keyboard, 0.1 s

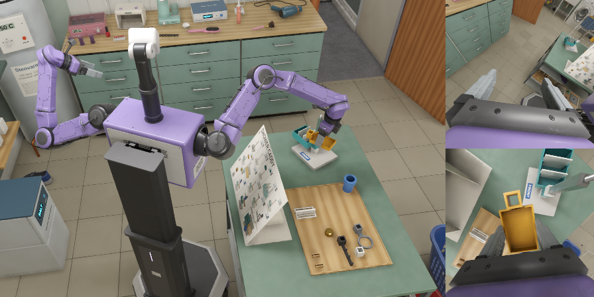R 395 1197 1251, -13 99 10, 62 0 79, 63. L -601 1000 1518, 69 62 39, 56 -10 -82, 94. Base. Camera 1419, -2 70 71, 100 3 0

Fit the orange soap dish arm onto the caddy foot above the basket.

R> d3 r13 w10 e4 x10
